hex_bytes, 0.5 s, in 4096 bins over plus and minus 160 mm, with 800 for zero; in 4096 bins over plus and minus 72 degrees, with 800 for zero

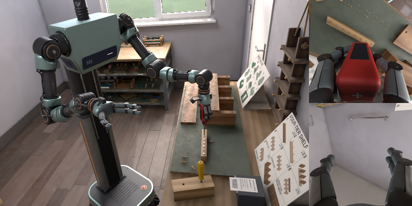R -157 475 721, 77 -1 -64, 64 11 76, 126, tips 0 -72 145, 12 71 147, -12 71 147. L 207 780 1137, 2 100 -1, -25 1 97, 35, tips 0 25 144, 12 -27 146, -12 -27 146. Base. Camera 1784, -5 51 86, 100 10 0

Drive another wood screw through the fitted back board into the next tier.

7FF8037FF8008008000008008008008008008008008008007FC7FC660800800800D73800800800800800800800800800800800800
